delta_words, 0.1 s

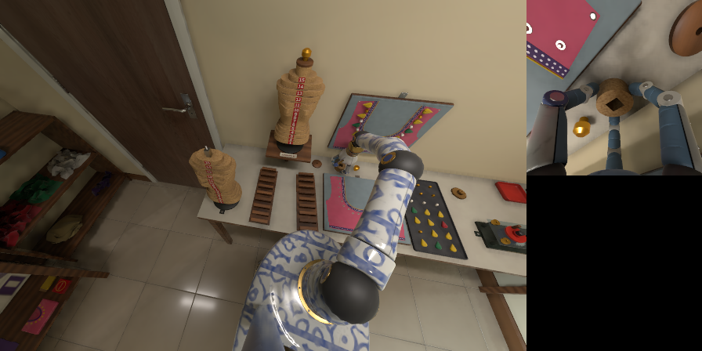R 437 809 575, 3 99 14, -9 -13 99, 49, tips 0 -33 147, 28 16 147, -28 16 147. Base. Camera 831, 0 84 53, 100 0 0

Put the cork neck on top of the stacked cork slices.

R right 0 close 16t500507497i491495496m510495496 B500500500
